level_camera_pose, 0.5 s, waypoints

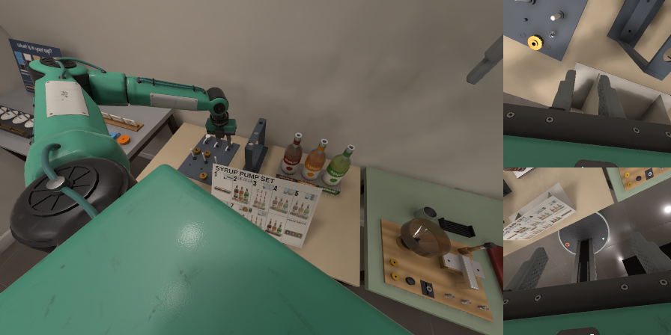R 351 121 207, 0 100 0, 82 0 -58, 110. L -117 578 538, 1 100 0, 100 -1 -8, 30. Base. Head 35 54. Camera 831, 0 82 58, 100 0 0
R588530302500600500582500442110 L471644385501600500600499492030 B500500500 E500500

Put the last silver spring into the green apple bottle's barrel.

L450669386501600500600499492030
